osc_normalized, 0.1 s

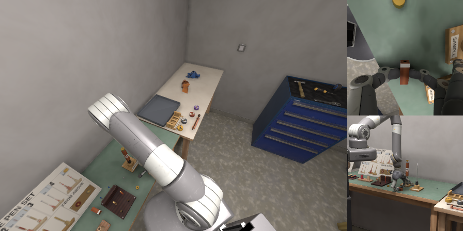R 411 77 867, 14 5 -99, 94 30 15, 16, tips 0 -22 157, 30 120 161, 0 17 158, -30 120 161. Base. Camera 10 118 1834, 60 -33 -73, -48 -88 0

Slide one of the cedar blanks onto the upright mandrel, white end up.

[-0.002, -0.004, 0.054, 0.012, -0.007, 0.028, 0.99, 0.000, 0.000, 0.000, 0.000, -0.020, 0.017, 0.000, -0.010, -0.003, 0.000, -0.020, 0.017, 0.000, 0.000, 0.000]
